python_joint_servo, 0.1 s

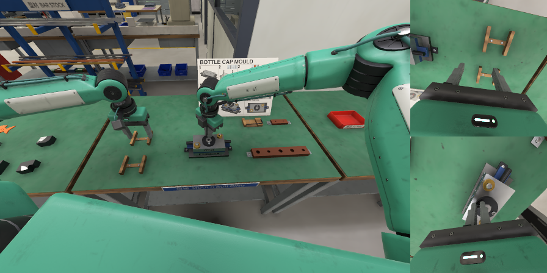R joints 108 5 -114 95 -72 67 121, 524 69 89, 0 0 -100, -63 -78 0, 8. L joints 110 71 -108 130 96 -88 70, 429 327 137, -1 0 -100, -22 98 1, 67. Torso joints 608. Camera 131 16 545, 63 11 -77, 17 -98 0
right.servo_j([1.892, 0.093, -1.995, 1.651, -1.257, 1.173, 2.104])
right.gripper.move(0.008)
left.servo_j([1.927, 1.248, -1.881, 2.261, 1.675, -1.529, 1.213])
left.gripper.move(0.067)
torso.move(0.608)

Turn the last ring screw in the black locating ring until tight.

right.servo_j([1.935, 0.076, -2.042, 1.651, -1.204, 1.127, 2.593])
right.gripper.move(0.000)
